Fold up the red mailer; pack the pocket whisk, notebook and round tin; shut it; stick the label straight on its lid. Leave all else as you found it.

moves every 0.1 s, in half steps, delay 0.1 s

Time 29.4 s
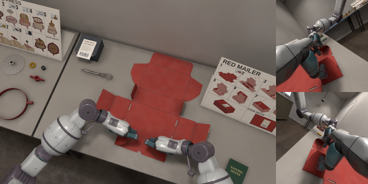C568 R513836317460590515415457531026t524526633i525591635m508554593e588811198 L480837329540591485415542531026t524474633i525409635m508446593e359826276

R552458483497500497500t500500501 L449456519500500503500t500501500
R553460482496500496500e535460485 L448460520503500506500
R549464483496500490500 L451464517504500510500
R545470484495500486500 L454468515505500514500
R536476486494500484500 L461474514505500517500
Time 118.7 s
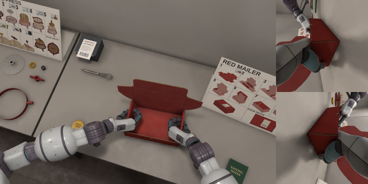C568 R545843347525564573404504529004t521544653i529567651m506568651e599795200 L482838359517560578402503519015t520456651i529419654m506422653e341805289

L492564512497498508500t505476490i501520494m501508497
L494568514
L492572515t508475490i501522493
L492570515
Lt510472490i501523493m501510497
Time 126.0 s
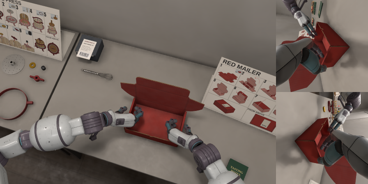C568 R542825338517571569403500525035t521530653i530585654m506586654e606784196 L482825357518572567403500525035t521470653i530414654m506414654e339791300

R541472441477502507500t500496500i500504500m500503500 L438468473463482504500t500504500i500496500m500496500
R561490437484502506500t500498500i500502500 L416486484466474501500t500502500i500498500m500498500
R577502433484504506500t500495500i500505500m500505500 L400502490466468498500t500505500i500495500m500495500e427456464
R586508431481508506500t500498500i500501500m500502500 L393510494468466497500t500502500i500498500m500498500
R593514427478510509500t501496500i500504500m500504500 L384520494466464495500t500505500i500496500m500496500
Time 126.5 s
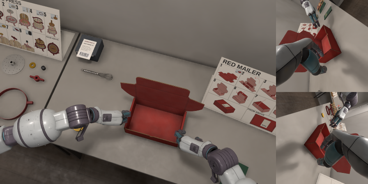C568 R554818322514584553404499527046t521525653i530591654m506591654e613772185 L464818349507590543400504507045t521475653i530409654m506409654e327779298

R596518424475510509500t501494500i500506500m500506500 L381528494465464497500t500507500i500494500m500494500
R597518426473510508500t500491500i500509500m500509500 L381528494466466498500t500510500i500491500m500491500
R596520427471510510500t500489500i500510500m500510500e510452454 L388526495470468497500t500509500i500491500m500491500
R594522431470512511500t500489500i500511500m500511500e506460462 L394522496472470498500
R593522436468512512500t500488500i500511500m500511500e504470475 L404522495475472499500
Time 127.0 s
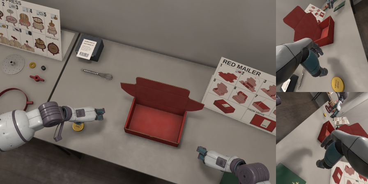C568 R578822301510594533407497536066t521515653i530601655m506602654e616758168 L432825347500599516404505474066t521486653i530399654m506399654e306764282

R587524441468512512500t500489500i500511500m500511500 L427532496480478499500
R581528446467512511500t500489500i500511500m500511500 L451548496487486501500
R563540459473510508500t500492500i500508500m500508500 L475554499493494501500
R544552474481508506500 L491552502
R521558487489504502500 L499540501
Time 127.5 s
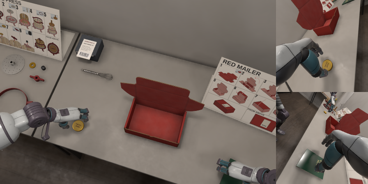C568 R599829285501600507411498546101t521497653i530619655m506619655e617754164 L415834345500600500410500457071t521488653i530396654m506396654e299755275

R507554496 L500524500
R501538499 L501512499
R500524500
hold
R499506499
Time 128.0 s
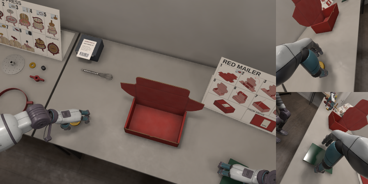C568 R601841283500600502412499547104t521496653i530620655m506620654e616759166 L415840345500600500409500457071t521488653i530396654m506396654e300758275

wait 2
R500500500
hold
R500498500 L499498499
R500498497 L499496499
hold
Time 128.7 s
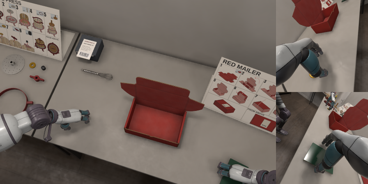C568 R601841283500600502412499548104t521496653i530620655m506620654e616759166 L415840345500600500409500457071t521488653i530396654m506396654e299757275

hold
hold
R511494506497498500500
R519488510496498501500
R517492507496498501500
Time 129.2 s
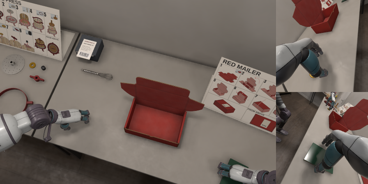C568 R602841283500600502412500547104t521496653i530620655m506620654e616759167 L415840345500600500409500457071t521488653i530396654m506396654e299757275

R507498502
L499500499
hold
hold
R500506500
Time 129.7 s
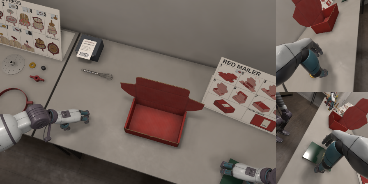C568 R604839283500600500411500546104t521496653i530620655m506620654e616760168 L415840345500600500409500457071t521488653i530396654m506396654e299757275

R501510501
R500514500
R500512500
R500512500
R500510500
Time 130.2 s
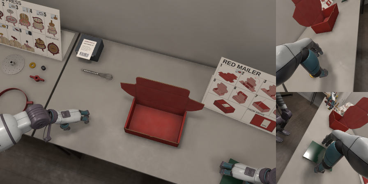C568 R604842283500600500411500546104t521496653i530620655m506620654e616761169 L415840345500600500409500457071t521488653i530396654m506396654e299757275

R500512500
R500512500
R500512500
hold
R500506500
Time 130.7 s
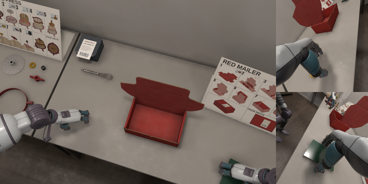C568 R604845284500600500411500546104t521496653i530620655m506620654e615762169 L415840345500600500409500457071t521488653i530396654m506396654e299757275

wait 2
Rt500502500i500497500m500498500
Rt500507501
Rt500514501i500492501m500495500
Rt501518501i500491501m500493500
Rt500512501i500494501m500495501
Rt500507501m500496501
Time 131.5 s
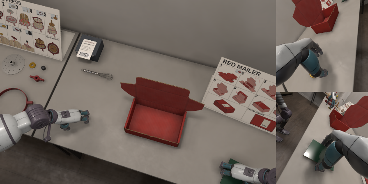C568 R604844284500600500411500546090t521504654i530613655m506616654e615762169 L415840345500600500409500457071t521488653i530396654m506396654e299757275

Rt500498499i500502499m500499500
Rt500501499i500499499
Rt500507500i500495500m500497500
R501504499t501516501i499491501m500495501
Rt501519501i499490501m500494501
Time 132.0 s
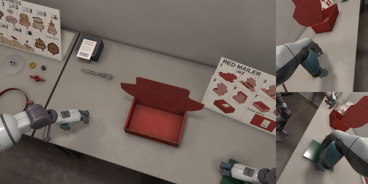C568 R604844284500600500411500546087t521505653i530612655m506613654e615762169 L415840345500600500409500457071t521488653i530396654m506396654e299757275

Rt501520500i500488500m500492500
hold
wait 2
R499500499 L488492519
R499492499 L477486537
R500480500 L471488545
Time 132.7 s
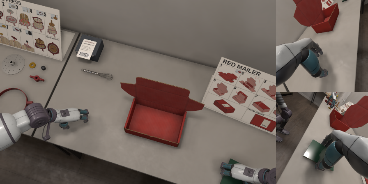C568 R604844283500600500411500546085t521507654i530612655m506612654e615762169 L413839347500600500410500457071t521488653i530396654m506396654e299757275

R501468501e504480496 L472496544
R500456500 L469504544
R493446504 L472510541
R460452525500498500500 L482510525
R428462549500494500500
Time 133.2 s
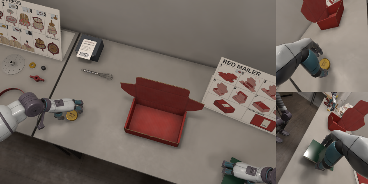C568 R603834284500600500411500546085t521507654i530612655m506612654e616758168 L406839359500600499409500458071t521488653i530396654m506396654e300757276

R410470562500492500500 L499502501
R409468563500492500500e494530562
R407468562499492501500e492526566
R408466559501492501500
R409470560501492501500
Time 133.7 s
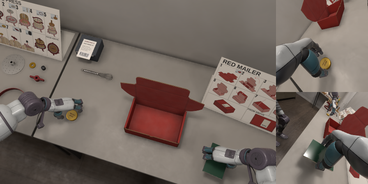C568 R579825301500600499408500540084t521507654i530612655m506612654e615765182 L406839359500600500409499458071t521488653i530396654m506396654e300758277

R409470560500492500500
R407472564500492500500
R407476564501492501500e477520585
R407482564501494501500
R407482567500496500500
